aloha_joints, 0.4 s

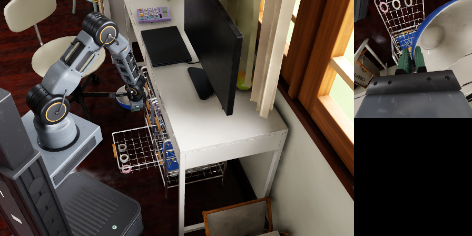R joints 18 46 119 66 18 -36, 450 -67 682, 19 24 -95, 68 67 31, 13. Torso joints 423. Camera -553 -879 1911, 60 35 -71, 50 -86 0
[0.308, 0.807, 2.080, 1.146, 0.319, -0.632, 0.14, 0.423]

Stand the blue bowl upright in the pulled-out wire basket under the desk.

[0.313, 0.838, 2.067, 1.212, 0.319, -0.705, 0.00, 0.424]
